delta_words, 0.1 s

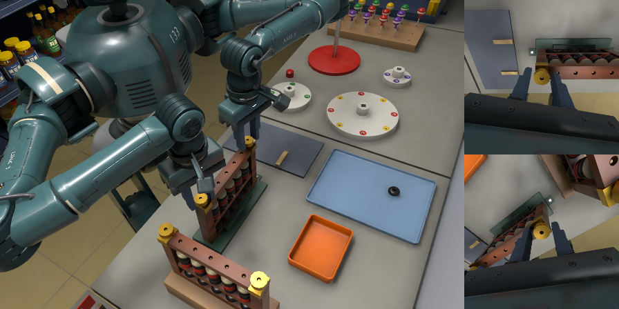R -111 577 436, 1 100 0, -81 1 -58, 34. L -13 576 592, 1 100 -1, -71 0 -70, 34. Base. Camera 744, -6 72 69, 100 8 0

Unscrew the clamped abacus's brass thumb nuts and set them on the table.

R down 1 cw 28 L left 1 down 1 cw 28
